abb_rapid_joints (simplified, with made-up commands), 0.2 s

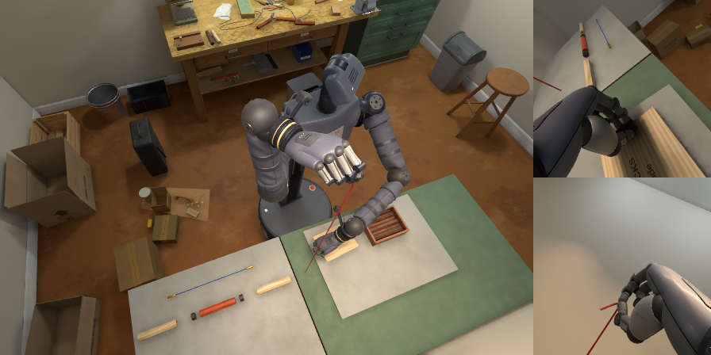R joints 123 28 -10 63 49 -94 -3, 498 -321 1704, 77 28 -57, 54 20 82, 0, tips 17 41 107, 19 51 108, 6 45 63, -10 43 56, -22 42 51. L joints 62 2 -84 79 77 -55 -26, 427 -183 881, 0 -1 -100, 13 99 -1, 8, tips 17 -35 124, 24 -58 125, 4 -57 125, -12 -56 121, -28 -55 109. Torso joints 744. Base. Camera 647 -580 2170, -44 23 -87, 47 88 0
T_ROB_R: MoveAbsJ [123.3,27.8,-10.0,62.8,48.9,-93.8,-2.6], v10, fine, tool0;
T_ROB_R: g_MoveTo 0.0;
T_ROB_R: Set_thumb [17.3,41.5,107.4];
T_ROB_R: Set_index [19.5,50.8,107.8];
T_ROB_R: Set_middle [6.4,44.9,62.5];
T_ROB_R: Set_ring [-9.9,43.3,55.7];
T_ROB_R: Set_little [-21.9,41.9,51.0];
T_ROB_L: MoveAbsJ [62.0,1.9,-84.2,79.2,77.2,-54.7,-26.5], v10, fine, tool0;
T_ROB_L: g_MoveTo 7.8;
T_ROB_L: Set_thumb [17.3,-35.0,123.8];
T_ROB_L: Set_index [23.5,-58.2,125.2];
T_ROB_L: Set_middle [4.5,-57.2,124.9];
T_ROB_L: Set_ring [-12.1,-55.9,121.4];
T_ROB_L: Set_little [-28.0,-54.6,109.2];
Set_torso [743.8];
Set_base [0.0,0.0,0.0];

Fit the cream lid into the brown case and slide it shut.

T_ROB_R: g_MoveTo 0.2;
T_ROB_R: Set_thumb [21.3,62.7,91.2];
T_ROB_R: Set_index [23.3,33.1,93.5];
T_ROB_R: Set_middle [6.4,44.7,63.2];
T_ROB_R: Set_ring [-10.0,43.6,55.4];
T_ROB_R: Set_little [-21.5,41.9,51.0];
T_ROB_L: MoveAbsJ [62.3,2.0,-84.0,79.5,77.3,-55.1,-26.1], v20, fine, tool0;
T_ROB_L: g_MoveTo 0.0;
T_ROB_L: Set_thumb [18.3,-65.0,109.8];
T_ROB_L: Set_index [19.5,-40.2,117.2];
T_ROB_L: Set_middle [4.5,-49.2,120.9];
T_ROB_L: Set_ring [-12.2,-52.8,120.4];
T_ROB_L: Set_little [-27.9,-54.5,109.3];
